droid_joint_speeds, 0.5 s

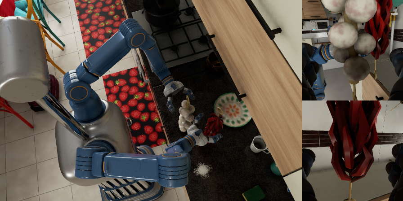R joints 19 56 7 123 151 65 65, 554 -115 297, 90 36 -26, -37 93 0, 102, tips 0 -63 116, 15 61 118, -15 61 118. L joints 7 58 -15 107 -94 -69 -79, 478 54 288, 25 -93 -26, 97 25 0, 101, tips 0 62 116, 15 -61 118, -15 -61 118. Torso joints 484. Camera 273 -468 1464, 5 44 -90, 96 -28 -9

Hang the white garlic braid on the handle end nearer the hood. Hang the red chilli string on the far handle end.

[-0.07, 0.11, 0.04, -0.26, 0.09, -0.13, 0.02, 0.22, 0.000, 0.012, 0.000, 0.000, -0.009, 0.000, 0.000, -0.009, 0.000, -0.09, 0.09, 0.10, -0.05, 0.14, 0.11, -0.02, 0.23, 0.000, -0.013, 0.000, 0.000, 0.011, 0.000, 0.000, 0.011, 0.000, 0.000]
